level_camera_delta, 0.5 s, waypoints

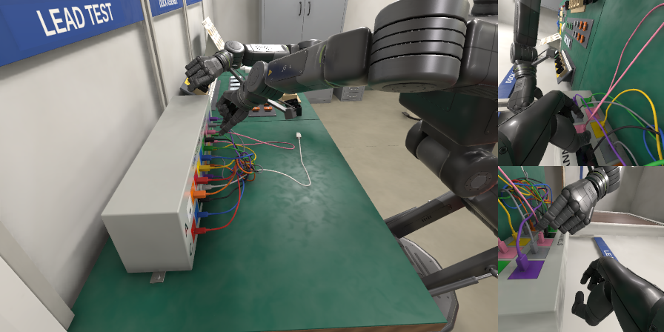R -190 247 766, -81 47 -34, 17 -38 -91, 6, tips 17 32 106, 18 62 108, 6 43 74, -10 40 66, -21 39 59. L -80 328 675, -64 77 -2, 4 0 -100, 15, tips 15 -26 124, 15 -68 125, 7 -44 73, -10 -40 66, -21 -39 60. Base. Camera 431, -1 56 83, 100 2 0

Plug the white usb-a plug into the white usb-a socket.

R500500500500500500499t500499500i500500500m500500500r500500500l500500500 L589462498500525503499t500499500i500501500m500500501r500500499l500500500 B500500500
